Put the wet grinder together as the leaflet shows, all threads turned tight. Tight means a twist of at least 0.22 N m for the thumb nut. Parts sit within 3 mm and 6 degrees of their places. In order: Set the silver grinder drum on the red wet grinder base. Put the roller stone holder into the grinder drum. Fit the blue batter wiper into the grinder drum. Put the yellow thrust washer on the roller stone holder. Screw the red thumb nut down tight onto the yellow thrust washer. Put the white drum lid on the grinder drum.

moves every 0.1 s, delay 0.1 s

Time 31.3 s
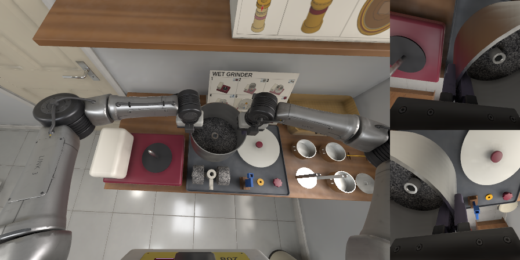C568 R550644306500600499600500495004e622587270 L494644309500600499600500496005e415589294 E500569

R469453492e484482519 L470453492
R461457490e476484524 L462458489
R458460489e473486525 L459460489
R457464488e468487526 L457465488
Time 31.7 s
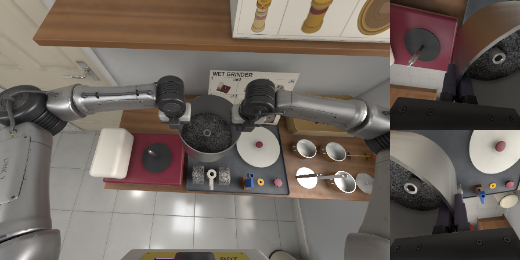C568 R540628303500600499600500494004e617579276 L483628306500600499600500496005e403579293 E500569

R454470487e462487527 L455470487
R451478486e456490527 L451479485
R448486485e452494526 L448486485
R446493484e449499523 L447493484e452493461
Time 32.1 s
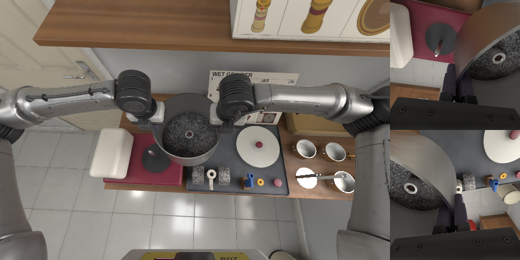C568 R521617297500600500600500494004e602575287 L465617300500600500600500495005e385572283 E500569

R446497484e447501520 L447497484e455493457
R446499485e445501517 L447499484e459495453
R447500485e445502514 L448501484e462498449
R450499485e448501510 L451500485e467497450
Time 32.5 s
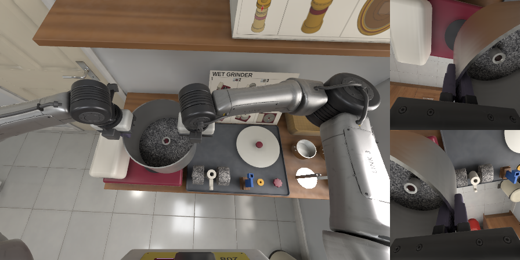C568 R497617290500600500600500494004e581575296 L440616293500600500600500495005e366570266 E500569

R456499488e454500506 L457499487e474497455
R469499492e467500503 L470499491e482497467
R481498495e478500501 L482498495
R491497498e491497501 L492498498
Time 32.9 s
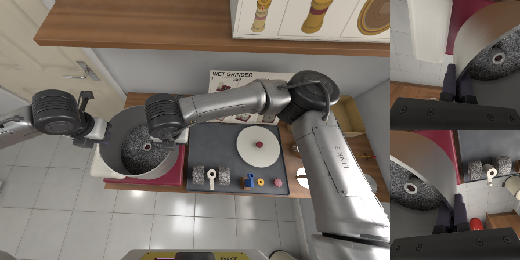C568 R481617285500600500600500495004e563576299 L425617288500600500600500496005e355569248 E500569

hold
hold
hold
R500502502 L501503502
R500509502 L501509502
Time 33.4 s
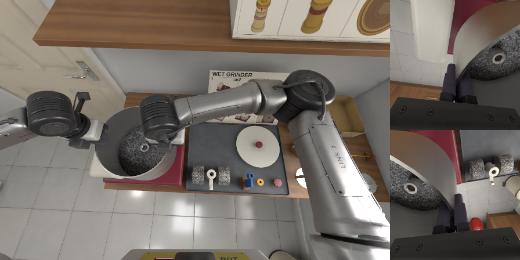C568 R479617284500600500600500495004e560576299 L423617287500600500600500496005e353569245 E500569

R500515502 L501515502
R500517501 L501518501
R499519501 L500520501
R499521501 L500521501
